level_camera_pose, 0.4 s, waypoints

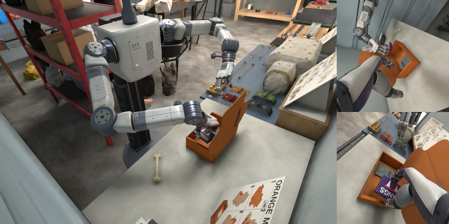R 134 648 601, 0 100 0, 76 0 65, 54, tips 15 12 124, 24 81 125, 6 81 125, -10 42 56, -22 41 51. L 276 572 836, 31 91 -29, 69 0 73, 81, tips 15 1 125, 24 -94 126, 6 -95 125, -10 -40 66, -21 -39 59. Base. Camera 1555, -3 65 76, 100 5 0
R534662400500600500576500565054t500500500i500500500m500500500r500500500l500500500 L569643459531591471569500573081t500500500i500500500m500500500r500500500l500500500 B500500500

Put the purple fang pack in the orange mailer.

R539677405500600500566500575039t501518498i499491499m500490498
